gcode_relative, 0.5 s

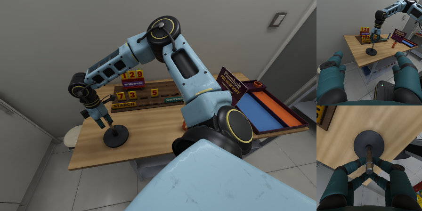R 486 -163 971, -1 0 -100, -99 13 1, 9, tips 18 -12 130, 19 13 131, -19 5 127, -19 -4 128. L 455 262 1114, 19 -95 -26, -95 -24 18, 112, tips 19 66 131, 19 -66 131, -19 -66 131, -19 66 131. Base. Head -54 47. Camera 101 -63 1427, 40 -55 -73, -81 -59 0

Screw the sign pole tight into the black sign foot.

T1 G91 G1 X11.0 Y-15.3 Z-0.4 A-0.2 B0.1 C-61.9 S0.0
